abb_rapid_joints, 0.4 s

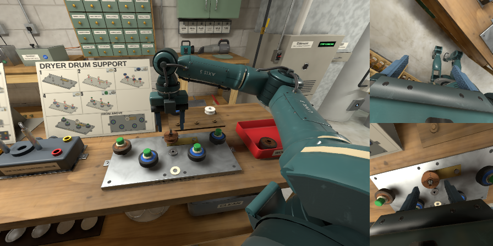R joints 98 54 -84 102 -82 101 -103, 453 -256 94, -1 0 -100, -47 -88 0, 63. L joints -6 131 43 107 141 -103 42, 309 271 302, 0 1 -100, 0 -100 -1, 110. Torso joints 259. Base. Head -37 34. Camera 100 -53 385, 66 -49 -56, -60 -80 0
T_ROB_R: MoveAbsJ [97.7,53.5,-84.1,101.8,-82.2,101.2,-102.8], vmax, fine, tool0;
T_ROB_R: g_MoveTo 62.8;
T_ROB_L: MoveAbsJ [-5.8,131.4,43.0,106.8,140.7,-103.5,41.8], vmax, fine, tool0;
T_ROB_L: g_MoveTo 110.0;
Set_torso [259.1];
Set_base [0.0,0.0,0.0];
Set_head [-36.6,34.4];

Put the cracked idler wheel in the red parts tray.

T_ROB_R: MoveAbsJ [93.6,54.2,-85.6,102.6,-86.0,96.9,-103.2], vmax, fine, tool0;
Set_base [-0.1,0.0,0.0];
Set_head [-36.5,34.4];
